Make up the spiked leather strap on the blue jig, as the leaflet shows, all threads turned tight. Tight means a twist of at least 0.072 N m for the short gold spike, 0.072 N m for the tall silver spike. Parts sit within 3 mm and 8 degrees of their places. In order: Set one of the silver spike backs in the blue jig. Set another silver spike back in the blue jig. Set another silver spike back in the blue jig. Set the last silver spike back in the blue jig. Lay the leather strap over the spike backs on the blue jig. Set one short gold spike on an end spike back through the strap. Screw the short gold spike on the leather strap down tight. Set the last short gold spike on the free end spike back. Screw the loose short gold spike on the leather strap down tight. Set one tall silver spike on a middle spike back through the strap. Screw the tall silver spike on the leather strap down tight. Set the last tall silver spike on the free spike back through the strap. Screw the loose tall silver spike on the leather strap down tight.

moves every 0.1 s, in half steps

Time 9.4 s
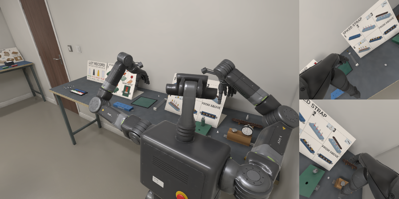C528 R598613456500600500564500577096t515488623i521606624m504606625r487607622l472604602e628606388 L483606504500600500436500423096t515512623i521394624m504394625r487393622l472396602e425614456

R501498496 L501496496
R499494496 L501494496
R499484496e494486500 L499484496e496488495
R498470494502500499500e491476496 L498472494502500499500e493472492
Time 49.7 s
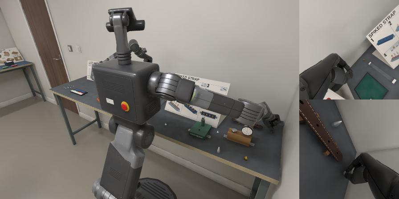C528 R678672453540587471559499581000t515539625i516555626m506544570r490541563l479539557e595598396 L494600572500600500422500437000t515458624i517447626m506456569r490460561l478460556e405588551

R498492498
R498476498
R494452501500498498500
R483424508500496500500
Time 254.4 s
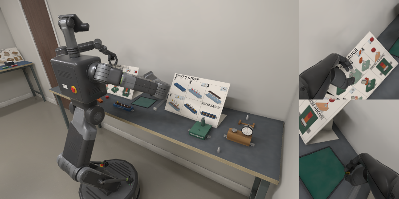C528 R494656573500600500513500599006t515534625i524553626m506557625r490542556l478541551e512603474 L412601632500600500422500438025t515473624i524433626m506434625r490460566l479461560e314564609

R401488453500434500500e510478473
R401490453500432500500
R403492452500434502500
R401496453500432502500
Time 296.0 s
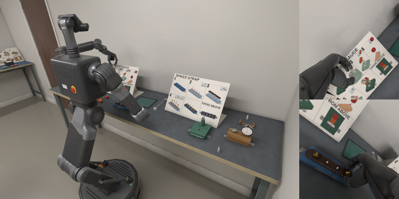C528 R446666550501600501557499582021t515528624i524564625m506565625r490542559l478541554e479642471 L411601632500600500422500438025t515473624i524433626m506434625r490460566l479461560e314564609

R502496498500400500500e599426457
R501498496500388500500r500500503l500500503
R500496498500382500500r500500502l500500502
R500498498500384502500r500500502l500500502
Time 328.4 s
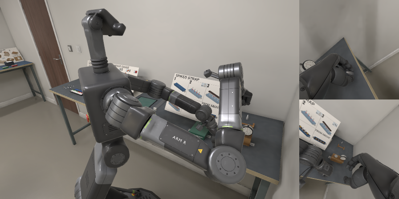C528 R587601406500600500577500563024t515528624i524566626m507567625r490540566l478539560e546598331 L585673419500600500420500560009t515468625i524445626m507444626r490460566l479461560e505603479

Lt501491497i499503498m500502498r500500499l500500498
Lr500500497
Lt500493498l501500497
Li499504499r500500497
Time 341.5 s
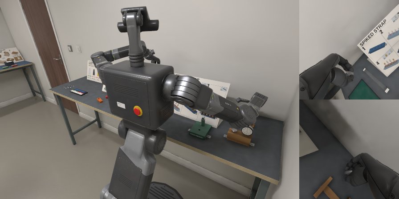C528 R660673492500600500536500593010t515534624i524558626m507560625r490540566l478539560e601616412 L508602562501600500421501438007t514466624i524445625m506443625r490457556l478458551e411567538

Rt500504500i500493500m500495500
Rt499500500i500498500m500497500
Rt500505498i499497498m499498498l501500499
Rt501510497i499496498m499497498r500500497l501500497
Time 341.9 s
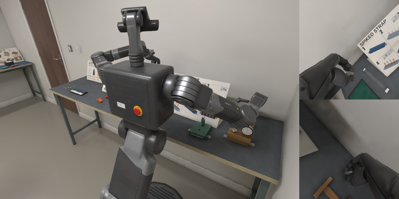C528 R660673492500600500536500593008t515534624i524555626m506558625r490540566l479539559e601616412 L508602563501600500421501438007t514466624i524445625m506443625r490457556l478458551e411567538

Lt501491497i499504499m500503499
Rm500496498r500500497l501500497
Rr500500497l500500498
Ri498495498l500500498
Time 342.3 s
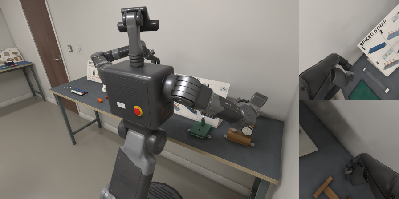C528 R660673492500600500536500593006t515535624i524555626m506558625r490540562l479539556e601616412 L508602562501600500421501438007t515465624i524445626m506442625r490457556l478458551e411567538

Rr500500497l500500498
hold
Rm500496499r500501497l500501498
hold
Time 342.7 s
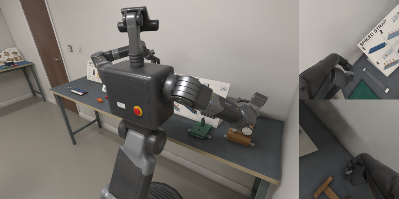C528 R660673492500600500536500593006t515535624i524555626m506558625r490540559l479540553e601616412 L508602562501600500421501438007t515465624i524445626m506442625r490457556l478458551e411567538

hold
R498476500r500501498l500501498
R498450500
R500418498e522472479
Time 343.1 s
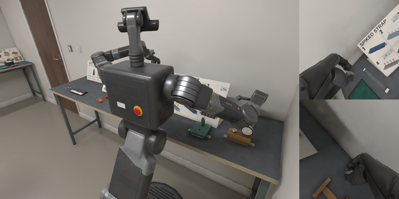C528 R660667492500600500536500593006t515535624i524555626m506558625r490541556l478541551e602615411 L508602563501600500421501438007t515465624i524445626m506442625r490457556l478458551e411567538

R500398498r499502499e524464480
R500384498
R498382498
R498384498
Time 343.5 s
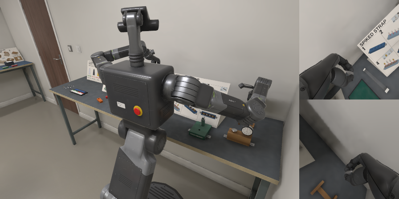C528 R660646492501600500536499593006t515535624i524555626m506558625r490543556l478541551e606608408 L508601562501600500421501438007t514465624i524445626m506442625r490457556l478458551e411567538

R498384498
R498384498
R496382499
R485384499
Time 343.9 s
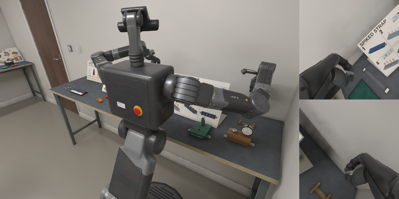C528 R660624492500600500536499593006t515535624i524555626m506558625r490543556l478541551e610600408 L508602562501600500421501438007t514465624i524445626m506442625r490457556l478458551e411567538

R475388498
R454398494498500500500
R435408492
R412432492 Lt500493498i499506498m500504498
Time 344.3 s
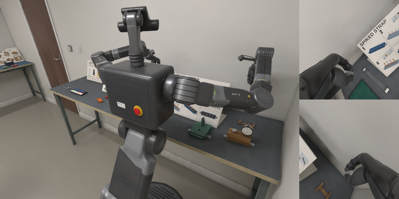C528 R650605491501600500536500593006t515535624i524555626m506558625r490543556l478541551e612594408 L508602562501600500421501438007t514465624i524445626m506442625r490457556l478458551e411567538

R399456490
R391480490
R387490489
R383498490e497514480
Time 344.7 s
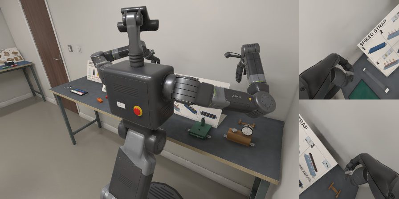C528 R629601489501600500536500593006t515535624i524555626m506558625r490543556l478541551e612596404 L508602562501600500421501438006t514465624i524446625m507442625r490457556l478458551e411567538

R385500491500500502500 Lt502492498
R400502492t500508497i499496498
R419500494
R445500494
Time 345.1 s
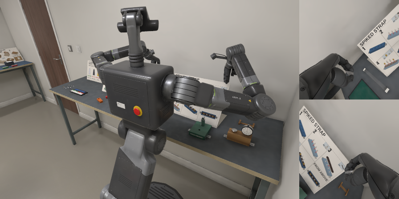C528 R612601488501600500536500593006t515535624i524555625m506558625r490543556l478541551e611598402 L508601562501600500421501438006t514466624i524446625m507442625r490457556l478458551e411568538

R467500497
R485498497
hold
hold
hold
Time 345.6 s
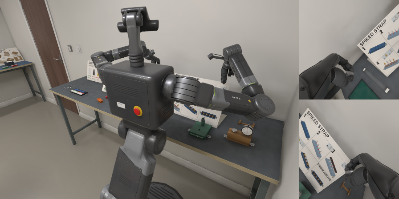C528 R609601488500600500536500593006t515535624i524555625m506558625r490543556l478541551e611599402 L508602563501600500421501438006t514466624i524446625m507442625r490457556l478458551e411568538

B500502500
B499507500
B498514500
B497522500
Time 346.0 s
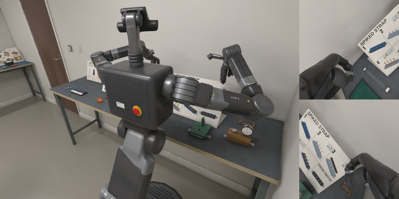C528 R607601488500600500536500593006t515535624i524555625m506558625r490543556l478541551e609598404 L506601563501600500421501438006t514466624i524446625m507442625r490457556l478458551e408568540

R490496502 B497529501
B496536501
B495543501
B494549500
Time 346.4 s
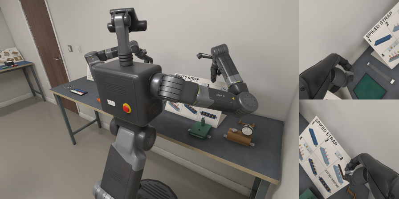C528 R594601496500600500536500593006t515535624i524555625m506558625r490543556l478541551e596599412 L492601571501600500422501438006t514466624i524446625m507442625r490457556l478458551e395568547

Lt503491498 B494553500
B493557501
B493562501
B493563501
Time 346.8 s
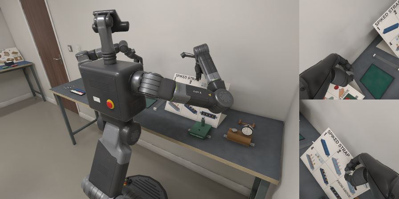C528 R572601509500600500536500593006t515535624i524555625m506558625r490543556l478541551e574599424 L471601583501600500422501438006t515465624i524446626m507442625r490457556l478458551e373568559

B492565501
B492565501
Rt500508498i500497499m500495497 B492565501
B493564501
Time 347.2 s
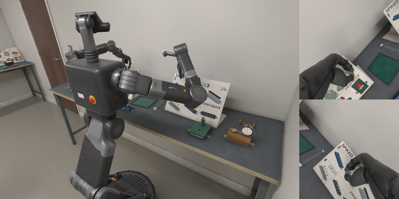C528 R547601523500600500535500594006t515535624i524555625m506558625r490543556l478541551e550599438 L445602597501600500422501438006t515465624i524446626m507442625r490457556l478458551e349567572

B493563501
B493560501
B493557500
Rt500506499i499498500m500496499 B494551500
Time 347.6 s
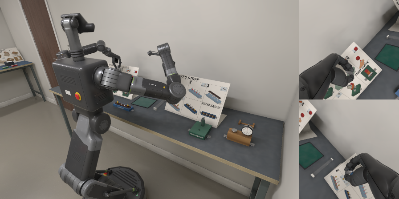C528 R524601536500600500535500594006t515535624i524555625m506558625r490543556l478541551e527599451 L422602610501600500422501438006t515465624i524446626m507442625r490457556l478458551e326568585

Rr500499501l501500501 B495546501
Rr500499502 B495540501
Rt500506498l501500502 B496534500
B497527500
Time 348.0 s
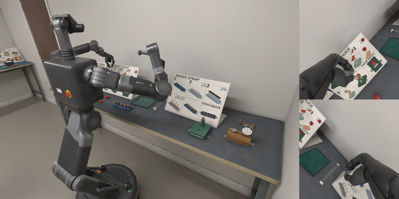C528 R509601545500600500535500594007t515535625i524555626m507558625r490542558l479541552e512599459 L407602619501600500422501437006t515465624i524446626m507442625r490457556l478458551e310567593

B498520501
B498512500
hold
hold
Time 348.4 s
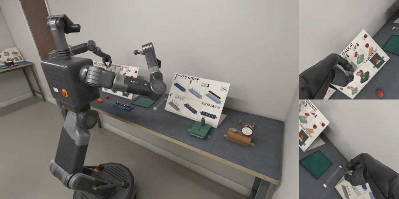C528 R503601548500600500535500594007t515535624i524555626m507558625r490542558l479541553e507599462 L401602622501600500422501437006t515465624i524446626m507442625r490457556l478458551e305567596

hold
hold
hold
hold
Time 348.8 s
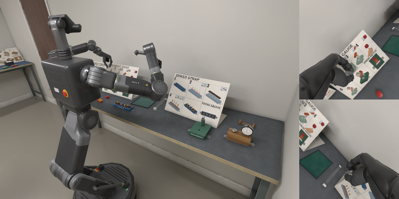C528 R504601547500600500535500594007t515535624i524555626m507558625r490542558l479541553e507599462 L402601621501600500422501437006t515465624i524446626m507442625r490457556l478458551e305568596

hold
hold
hold
R486510501500488500500
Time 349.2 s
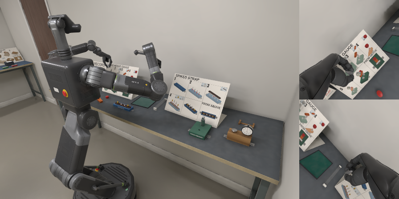C528 R504601547500600500535500594007t515535624i524555626m507558625r490542558l479541553e507599462 L402602621501600500422501437006t515465624i524446626m507442625r490457556l478458551e305568596

R466522505500472500500
R441536511500454500500
R425542512500442500500
R413546515502434500500
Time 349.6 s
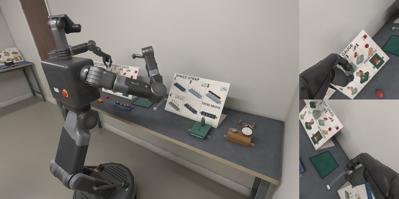C528 R494607549500600500509500600007t515535624i524555626m507558625r490542558l479541553e505602462 L402602621501600500422501437006t515465624i524446626m507442625r490457556l478458551e305568596

R409546516502432502500
R411546515500432502500t501507498i499497499
R412544517500432500500
R411546515500432500500t501508498m499495498l500500499
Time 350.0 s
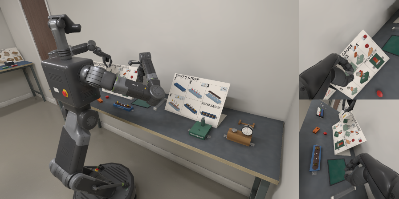C528 R477617552500600500464500593007t515535624i524555626m507558625r490542558l479541553e502608466 L402602621501600500422501437006t515465624i524446626m507442625r490457556l478458551e305568596

R411544515500432500500r500501499
R411546515500432502500
R413546515500434502500i499496499
R413550515500434500500t501508497i499496498r500500499l500500499
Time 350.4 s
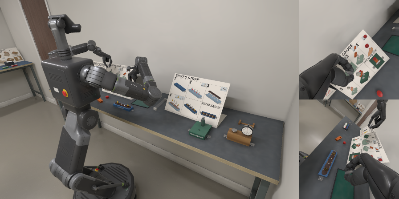C528 R460626556500600500426500568006t515535624i524556626m506558625r490543557l478541552e497613476 L402602621501600500422501437006t515465624i524446626m507442625r490457556l478458551e305568596

R417552514500434500500
R419554516500432500500
R421558515502432502500
R427562512502432500500
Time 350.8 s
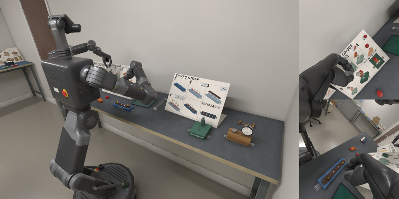C528 R444637559500600500404500528006t515536624i524555625m506558625r490543556l478541551e490617488 L402602621501600500422501437006t515465624i524446626m507442625r490457556l478458551e305567596

R433570511500434500500
R442576508500434500500
R452582506500434500500
R468576503502444500500e466502542
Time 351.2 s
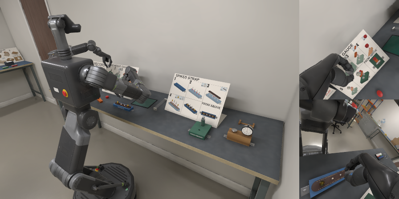C528 R432652561500600499401500484006t515536624i524555625m506558625r490543556l478541551e481620498 L402602621501600500422501437006t515465624i524446626m507442625r490457556l478458551e305567596

R484564501502458500500e482492531
R496542499502478502500e495492515
R500526498
hold
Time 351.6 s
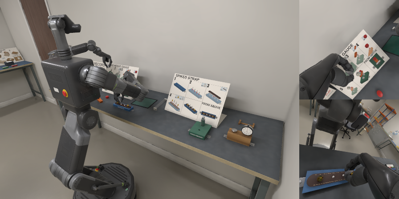C528 R430662562500600500406500465006t515536624i524555625m506558625r490543556l478541551e478619502 L402602621501600500422501437006t515465624i524446626m507442625r490457556l478458551e305568596

hold
hold
hold
hold
Rt499508498r500501499
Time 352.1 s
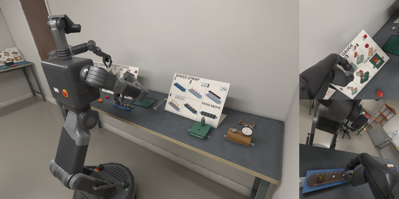C528 R430662562500600500406500465006t515536624i524555625m506558625r490543556l478541551e478619502 L402602621501600500422501437006t515465624i524446626m507442625r490457556l478458551e305568596

hold
hold
hold
hold
R501500496
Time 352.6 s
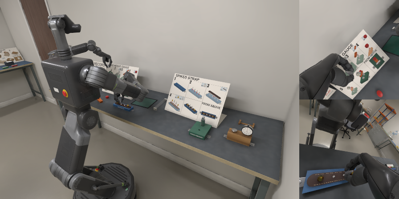C528 R430662561500600500406500465006t515535624i524555625m506558625r490543556l478541551e478619502 L402602621501600500422501437006t515465624i524446626m507442625r490457556l478458551e305568596

hold
hold
R502498498
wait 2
Re505488505
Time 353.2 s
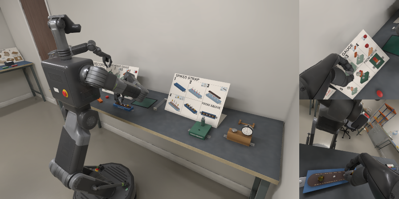C528 R430663561499600500406500465006t515535624i524555625m506558625r490543556l478541551e478619502 L402602621501600500422501437006t515465624i524446626m507442625r490457556l478458551e305568596

Re518472508
Re527456512
Re530450514
R502496498500500500500e526448515 Lt501491498m500503500
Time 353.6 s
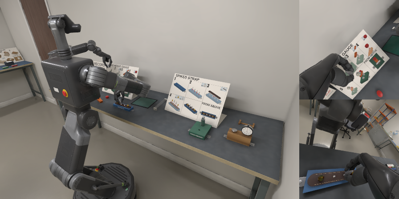C528 R430663561500600500406500465006t515535624i524555625m506558625r490543556l478541551e483612503 L402602621501600500422501437006t515465624i524446626m507442625r490457556l478458551e305567596

Re522450516
Re515462511
hold
Lt502492497m499504498
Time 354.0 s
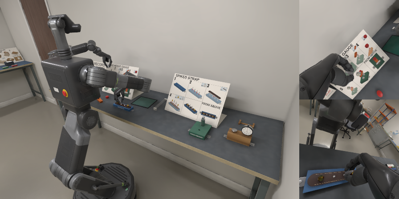C528 R430663561500600500406500465006t515535624i524555625m506558625r490543556l478541551e486605506 L402602621501600500422501437006t514465625i524446626m507442626r490457556l478458551e305567596

hold
hold
hold
R500498498500490500500
